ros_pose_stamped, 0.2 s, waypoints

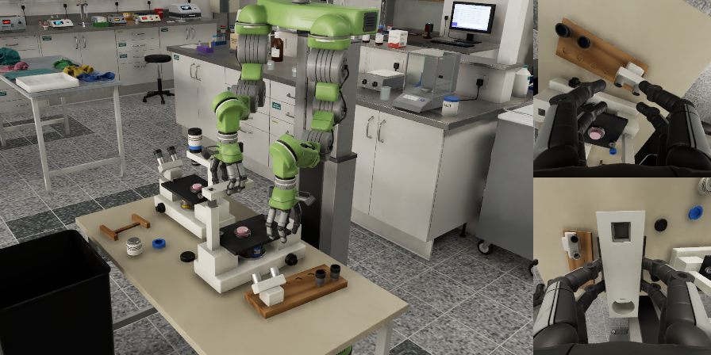R 458 173 325, 0 -1 -100, 1 -100 1, 43, tips 19 -29 146, 18 30 146, -18 30 146, -18 -29 146. L 413 389 244, 0 0 -100, 94 35 0, 45, tips 18 31 147, 18 -30 147, -18 -31 147, -18 31 147. Base. Camera 1279 1379 976, -58 -72 -39, -78 62 2
right_pose: {position: {x: 0.4582, y: 0.1732, z: 0.3249}, orientation: {x: 1.000, y: 0.003, z: 0.000, w: 0.004}}
right_gripper: {position: 0.0429}
right_thumb: {thumb_x: 0.0186, thumb_y: -0.0289, thumb_z: 0.1461}
right_index: {index_x: 0.0184, index_y: 0.0300, index_z: 0.1462}
right_middle: {middle_x: -0.0184, middle_y: 0.0300, middle_z: 0.1463}
right_ring: {ring_x: -0.0184, ring_y: -0.0290, ring_z: 0.1460}
left_pose: {position: {x: 0.4125, y: 0.3892, z: 0.2440}, orientation: {x: -0.569, y: -0.822, z: 0.001, w: 0.001}}
left_gripper: {position: 0.0450}
left_thumb: {thumb_x: 0.0184, thumb_y: 0.0306, thumb_z: 0.1469}
left_index: {index_x: 0.0184, index_y: -0.0304, index_z: 0.1466}
left_middle: {middle_x: -0.0184, middle_y: -0.0306, middle_z: 0.1469}
left_ring: {ring_x: -0.0184, ring_y: 0.0305, ring_z: 0.1471}
base: {forward: 0.0000, left: 0.0000, turn_left: 0.000}

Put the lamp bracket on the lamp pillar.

right_pose: {position: {x: 0.4590, y: 0.1730, z: 0.3181}, orientation: {x: 1.000, y: 0.003, z: -0.001, w: -0.001}}
right_gripper: {position: 0.0282}
right_thumb: {thumb_x: 0.0185, thumb_y: 0.0043, thumb_z: 0.1318}
right_index: {index_x: 0.0184, index_y: -0.0162, index_z: 0.1227}
right_middle: {middle_x: -0.0184, middle_y: -0.0171, middle_z: 0.1229}
right_ring: {ring_x: -0.0184, ring_y: 0.0162, ring_z: 0.1235}
left_pose: {position: {x: 0.4124, y: 0.3892, z: 0.2440}, orientation: {x: -0.570, y: -0.821, z: 0.000, w: 0.000}}
left_gripper: {position: 0.0454}
left_thumb: {thumb_x: 0.0184, thumb_y: 0.0302, thumb_z: 0.1469}
left_index: {index_x: 0.0184, index_y: -0.0304, index_z: 0.1465}
left_middle: {middle_x: -0.0184, middle_y: -0.0302, middle_z: 0.1468}
left_ring: {ring_x: -0.0184, ring_y: 0.0301, ring_z: 0.1470}
